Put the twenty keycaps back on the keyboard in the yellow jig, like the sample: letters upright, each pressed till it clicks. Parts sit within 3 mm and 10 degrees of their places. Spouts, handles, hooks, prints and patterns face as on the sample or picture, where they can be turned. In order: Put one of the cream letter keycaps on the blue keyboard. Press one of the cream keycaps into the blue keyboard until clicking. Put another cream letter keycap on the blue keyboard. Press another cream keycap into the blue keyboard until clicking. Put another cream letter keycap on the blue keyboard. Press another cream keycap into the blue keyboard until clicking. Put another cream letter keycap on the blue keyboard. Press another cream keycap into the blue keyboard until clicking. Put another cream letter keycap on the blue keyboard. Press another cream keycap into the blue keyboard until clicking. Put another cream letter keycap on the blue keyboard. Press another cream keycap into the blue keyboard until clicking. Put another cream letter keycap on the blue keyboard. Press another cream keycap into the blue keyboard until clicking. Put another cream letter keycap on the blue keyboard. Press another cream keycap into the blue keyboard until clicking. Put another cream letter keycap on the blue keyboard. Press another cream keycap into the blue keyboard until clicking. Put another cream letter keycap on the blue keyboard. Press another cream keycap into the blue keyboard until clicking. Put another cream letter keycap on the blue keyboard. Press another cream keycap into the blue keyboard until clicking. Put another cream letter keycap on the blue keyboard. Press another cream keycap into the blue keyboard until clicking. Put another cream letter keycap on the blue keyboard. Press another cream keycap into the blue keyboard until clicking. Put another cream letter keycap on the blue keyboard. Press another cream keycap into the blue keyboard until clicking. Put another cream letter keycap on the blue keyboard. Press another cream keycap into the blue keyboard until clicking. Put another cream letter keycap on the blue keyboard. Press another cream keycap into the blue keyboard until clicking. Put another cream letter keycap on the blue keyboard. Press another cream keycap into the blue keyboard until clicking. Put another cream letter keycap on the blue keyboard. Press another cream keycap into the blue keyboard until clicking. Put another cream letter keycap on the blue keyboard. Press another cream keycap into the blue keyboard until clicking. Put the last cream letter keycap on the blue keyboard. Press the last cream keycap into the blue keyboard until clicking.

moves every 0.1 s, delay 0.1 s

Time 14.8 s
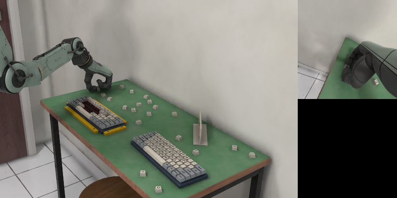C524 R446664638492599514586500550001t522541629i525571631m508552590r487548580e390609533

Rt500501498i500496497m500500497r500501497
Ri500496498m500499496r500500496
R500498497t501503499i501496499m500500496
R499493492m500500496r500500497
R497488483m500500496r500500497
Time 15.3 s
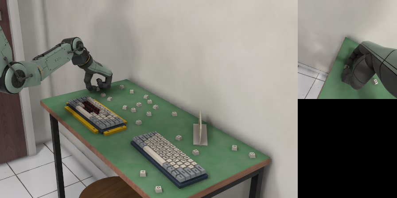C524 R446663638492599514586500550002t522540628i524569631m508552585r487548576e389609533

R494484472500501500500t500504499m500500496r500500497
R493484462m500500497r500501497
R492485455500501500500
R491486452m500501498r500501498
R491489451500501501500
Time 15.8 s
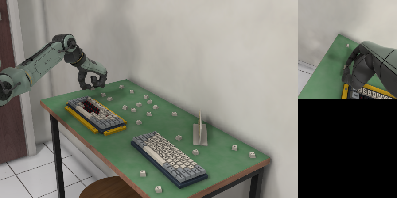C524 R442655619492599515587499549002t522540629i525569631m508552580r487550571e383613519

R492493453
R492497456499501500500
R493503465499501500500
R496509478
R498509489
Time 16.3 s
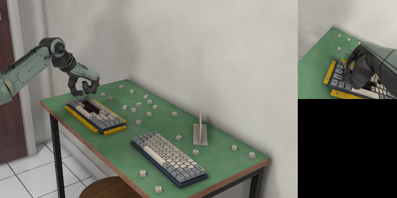C524 R438653597492598516588500547002t522540629i525569631m508553579r487550570e373614499

R500505496
hold
hold
hold
R500503500t501505498i501495497r500501499
R500506500t501506497m500500498r500501498
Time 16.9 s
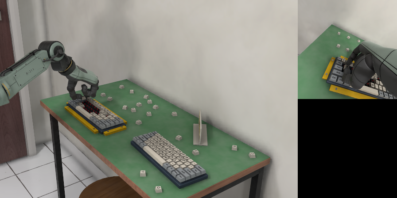C524 R437655595492599515588500547002t522540629i525569631m508553579r487550570e371614497

R500507500t501507497i501493497r500501498
R500506500m500501498
R500505500r500501499
R500504500t501505498i501495497
Rt500502499i500498499m500499500
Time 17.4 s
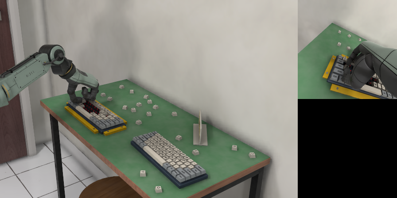C524 R437658595492599515588500547002t522540629i525569632m508554576r486552568e371614497

Rt500499500i500501500m500499501r500499501
hold
Rt500498501i500501500
Ri500502500
Rt500498501
R500498500t500497501
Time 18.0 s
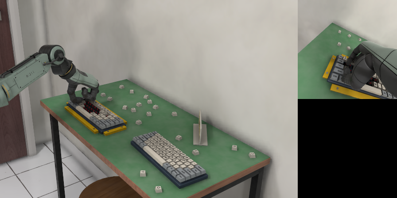C524 R437658595492599515588500547003t522540628i525571632m508553577r486551569e371614497

R500496500499501499500t500500501i500497499m500499512r500498511
R499496500497501496500t500501500i500494499
R499498501494500493500i500494499m500500509
R499499501492500492500i501495500
R499500501492500492500t500502499i500499499
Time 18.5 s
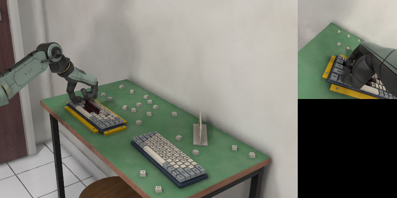C524 R437657595498599510588497547001t522539629i525566631m508552589r487549579e372614497

R499502500495500495500t500505498i500498498m500500498r500500498
R499504500t500503500i500498500m500500501r500499500
R500508500500503500500t500505501m500500501r500500501
R500512500501506500500t500504501
R500518499500505500500
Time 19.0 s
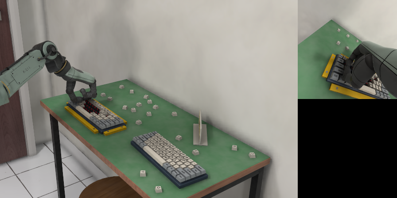C524 R438658595505600503589494545000t522544627i525562629m508552589r487548579e373614499

R500522499t500503502
R500522500t501502502
Rt501501503
R501522500
hold
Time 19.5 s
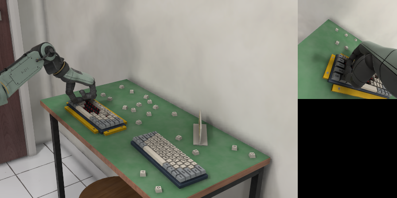C524 R437659595506600505591492541000t521546626i526562628m508552590r487549580e373614499

R500519499t501497504i498509503
R500507499t501492504i497514503
R502495500t502487505i497520504
R506490505499497500500t501484506i497519504
R510489508499493500500t501487503i500505500
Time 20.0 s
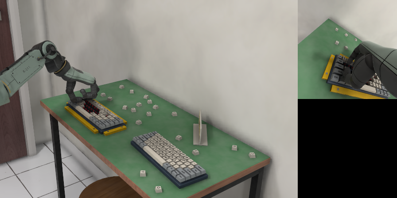C524 R438658595505600503591494542009t523537629i523579631m508552590r487549580e373615499

R517492514500488500500t500499499i501497499
R524496520500484500500t499504498i500494499
R528499523501483499500i500497500
R529500523501483499500
R528500522501482499500t500501500i500499500
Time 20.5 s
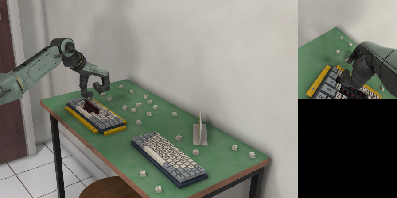C524 R450655605505600504576494564012t522534629i523578631m508552590r487549580e378614508

R528500522501482500500
R528501522501482500500
R529501523501483499500
R529502523501483499500
R528503522501482500500
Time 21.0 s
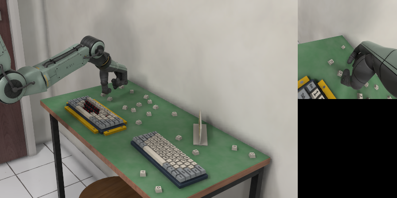C524 R465656617504600505551493586011t522535629i523577631m508552590r487549580e392612522

R527503522501482500500
R527504522501483500500
R526505521501484500500
R525505520501485500500
R520505516501487500500
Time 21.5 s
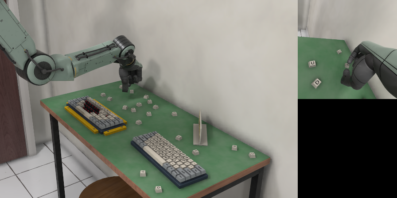C524 R480658629501600507520493598011t522535629i523577631m508552590r487549580e412602536

R514505511501491500500
R508504506501495499500
hold
R500500500
R499500500500500500500
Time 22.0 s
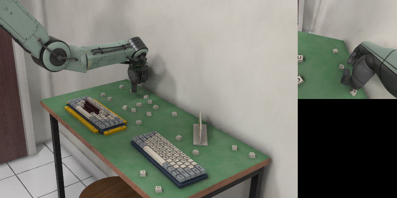C524 R486660633501600508508492599011t522535629i523577631m508552590r487549580e423594543

R500500500
hold
R497503502
R493507504500499500500i500499500
R492509504500498500500t500503500i500497500
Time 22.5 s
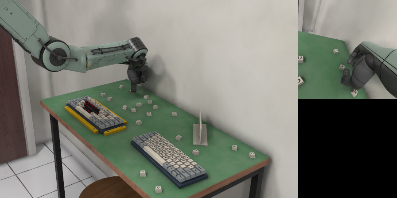C524 R485661634501600508508492599011t522535629i523577631m508552590r487549580e423594543

R495507502t500501499i500498499m500500499r500500499
R498505500t500499500i500499500m499500500r500499500
Rt500501500i500499500
Rt500501500i500498500m500500499r500500499
Rt500499500i500499500m501500500r500500499
Rt500502500i500497500r500501500
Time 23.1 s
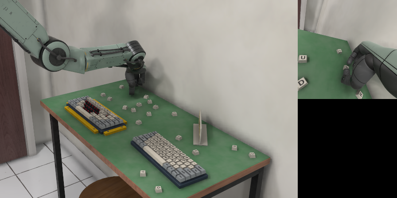C524 R483664635501600508506492599007t522537628i524574630m508552589r486548579e422594544

Rt500504500i501495500m500500501r500500501
hold
Rt500503500
Rt500503500i500499500
Rt500499500
Rt500500499i500498499m500500499r500500499
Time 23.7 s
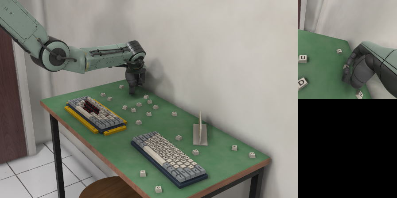C524 R483664635501600508506492599001t522541629i525570631m508552590r487548580e422594544

Rt500501498i500497498m500500496r500500496
R499496498500503500500t500503499i500496499
R497491495500507500500m500500496r500500496
R494489491500512500500m500500496r500500497
R492489489500516500500t501504498m500500496r500500497
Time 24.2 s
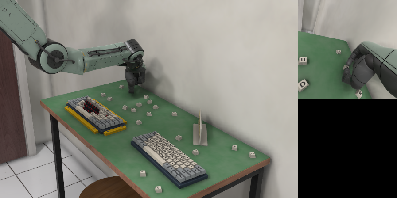C524 R483662634501600508511492599001t522540629i524568631m508552585r487548576e420596542

R491491488500518500500m500500496r500501497
R491492487499518500500
R491493487499518500500m500501498r500501498
R491493488500519500500
R492493488500519500500
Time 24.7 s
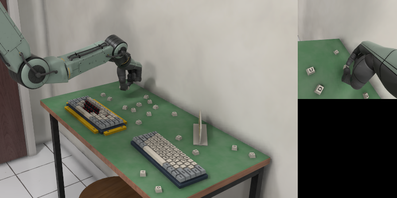C524 R478657627503600507543492590002t522540629i524569631m508553580r487549571e406605533

R492493488500518500500
R492494488499518500500
R491495488499518500500
R491495487500518500500
R491495487500518500500
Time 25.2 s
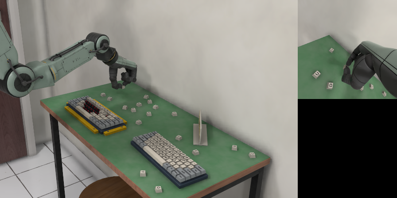C524 R474653620506600506571492569002t522540629i524569631m508553579r486550571e396609528

R492495488499518500500
R492496488499518500500
R491497488499518500500
R491497488499518501500
R493499489499517501500
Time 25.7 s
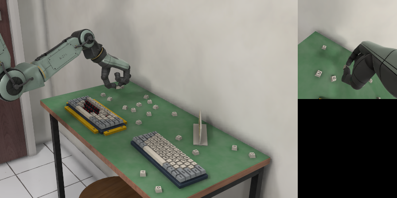C524 R469650613508600504591491541002t522540629i524569631m508553579r486550571e390611525

R494502491499514500500
R496503494499508500500
hold
hold
R500500500500500500500
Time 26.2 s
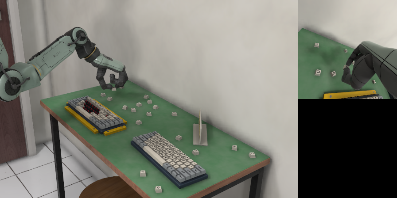C524 R466650609508600502597492522002t522540629i524569631m508553579r486550571e389611525

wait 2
R500501500
Re500496500
Re500493499
Re499490499
Re499488499
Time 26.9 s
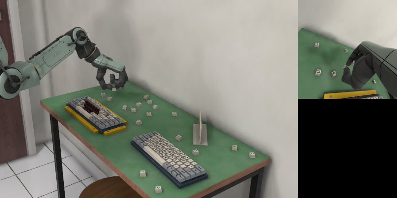C524 R466651609508600502597492522002t522540629i524569631m508553579r486550571e388610525

Re499485499
Re499483498
Re499481499
Re499480499
Rt500503499i501496498r500501499e500480499
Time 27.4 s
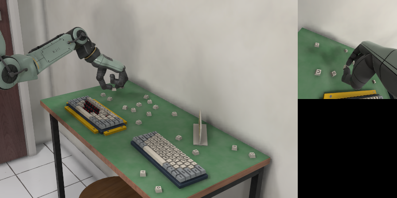C524 R466651609508600502597492522002t522540629i524569631m508553579r486550571e388601524

Re500480500
Re500480500
Re500480501
Re501481501
Re501483501
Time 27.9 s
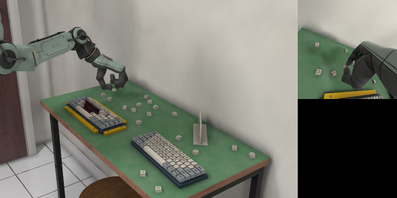C524 R466651609508600502597492522002t522540629i525568631m508553579r486551570e388590524

Re501486501
R500499500e501490501
Re500493501
hold
hold
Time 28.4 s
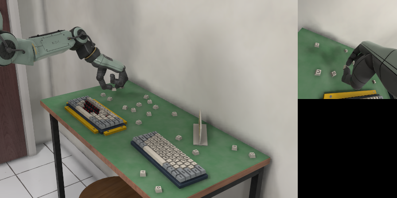C524 R466651609508600502597492522002t522540629i525568631m508553579r486551570e388583525

hold
hold
R497496496500505500500
R495493493500510500500
R493494490500514500500
R492497488500517500500
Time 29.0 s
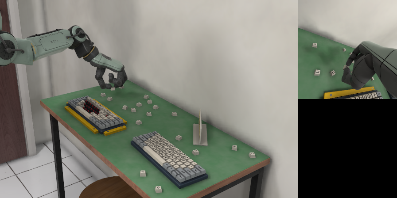C524 R465649607508600501599492514002t522540629i525568631m508553579r486551570e388583524

R492499488500518500500
R492499488499518500500
R492500488499518500500
R492501488499519501500
R492502487499519501500
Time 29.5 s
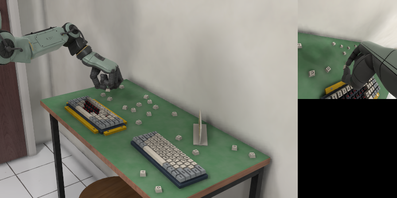C524 R461648601508600499598492481002t522540629i525568631m508553579r486551570e387583526

R492501488499518500500
R492502488499518500500
R492502488500518500500
R492503487500518501500
R492503488499518501500
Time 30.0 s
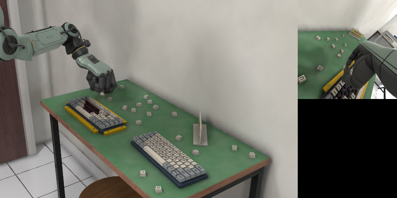C524 R456649594508600496585492448002t522540629i525568631m508553579r486551570e388582531

R492503488499518500500
R492504487499518500500
R492505487500519501500
R493505488500518501500
R493507490499515501500
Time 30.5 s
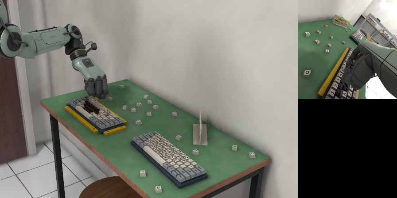C524 R451652587506600494562492422002t522540629i525568631m508553579r486551570e390580535

R495507492499512500500
R497504496500507500500
hold
hold
hold
